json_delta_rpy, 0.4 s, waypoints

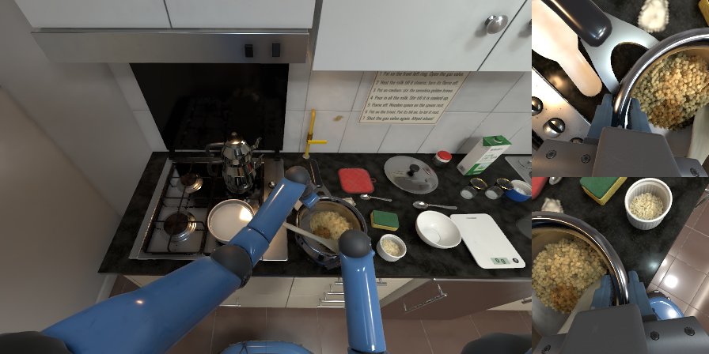R 428 -300 164, 33 -37 -87, -77 -64 -2, 24. L 602 -162 161, 20 -31 -93, -80 -59 2, 24. Base. Head 0 50. Camera 110 -1 910, 64 0 -77, 0 -100 0

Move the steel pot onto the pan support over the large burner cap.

{"right": {"position": {"x": 6.0, "y": 47.3, "z": 59.4}, "rotation": {"roll": -1.1, "pitch": 0.2, "yaw": 24.9}, "grip": 0.00}, "left": {"position": {"x": -75.8, "y": 111.9, "z": 65.8}, "rotation": {"roll": 0.1, "pitch": -1.4, "yaw": 28.3}, "grip": 0.00}, "base": {"forward": 0.1, "left": 0.0, "turn_left": 0.0}, "head": {"pan": 0.2, "tilt": -0.1}}
